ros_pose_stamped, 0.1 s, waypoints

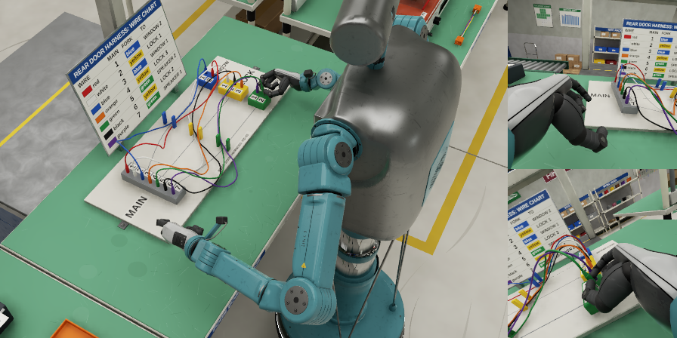R 461 -230 63, 51 77 -37, 83 -55 0, 0, tips 18 36 106, 19 56 108, 6 45 62. L 383 348 94, 35 -66 -67, -93 -34 -15, 39, tips 15 -10 115, 15 -84 116, 6 -44 74. Base. Camera -252 1070 1443, 32 -56 -77, -87 -49 -1
right_pose: {position: {x: 0.4609, y: -0.2304, z: 0.0629}, orientation: {x: -0.728, y: -0.394, z: -0.494, w: 0.264}}
right_gripper: {position: 0.0000}
right_thumb: {thumb_x: 0.0177, thumb_y: 0.0357, thumb_z: 0.1058}
right_index: {index_x: 0.0191, index_y: 0.0556, index_z: 0.1076}
right_middle: {middle_x: 0.0064, middle_y: 0.0448, middle_z: 0.0623}
left_pose: {position: {x: 0.3825, y: 0.3478, z: 0.0940}, orientation: {x: 0.731, y: -0.546, z: 0.371, w: 0.172}}
left_gripper: {position: 0.0391}
left_thumb: {thumb_x: 0.0148, thumb_y: -0.0097, thumb_z: 0.1152}
left_index: {index_x: 0.0150, index_y: -0.0840, index_z: 0.1163}
left_middle: {middle_x: 0.0062, middle_y: -0.0436, middle_z: 0.0739}
base: {forward: 0.0000, left: 0.0000, turn_left: 0.000}

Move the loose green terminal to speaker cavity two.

right_pose: {position: {x: 0.4607, y: -0.2302, z: 0.0600}, orientation: {x: -0.728, y: -0.394, z: -0.495, w: 0.264}}
right_thumb: {thumb_x: 0.0181, thumb_y: 0.0395, thumb_z: 0.1043}
right_index: {index_x: 0.0197, index_y: 0.0516, index_z: 0.1053}
right_middle: {middle_x: 0.0065, middle_y: 0.0448, middle_z: 0.0622}
left_pose: {position: {x: 0.3829, y: 0.3477, z: 0.0938}, orientation: {x: 0.731, y: -0.546, z: 0.371, w: 0.172}}
left_gripper: {position: 0.0397}
left_thumb: {thumb_x: 0.0142, thumb_y: -0.0098, thumb_z: 0.1157}
left_index: {index_x: 0.0158, index_y: -0.0844, index_z: 0.1167}
left_middle: {middle_x: 0.0061, middle_y: -0.0436, middle_z: 0.0741}
base: {forward: -0.0006, left: 0.0001, turn_left: 0.000}
